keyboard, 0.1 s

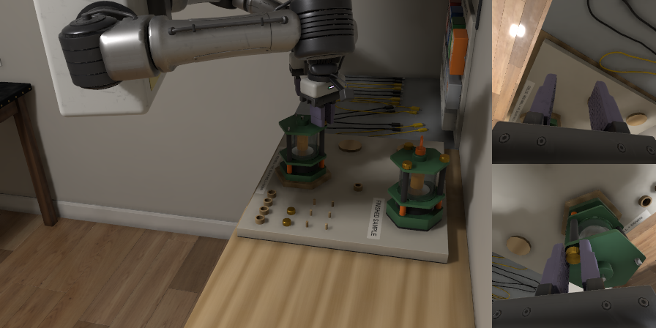R 150 542 1187, 0 100 0, -82 0 -57, 17. L 142 575 1464, 0 100 0, 100 0 8, 42. Base. Camera 728, -3 48 88, 100 6 0

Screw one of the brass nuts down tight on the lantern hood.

R> e2 z15
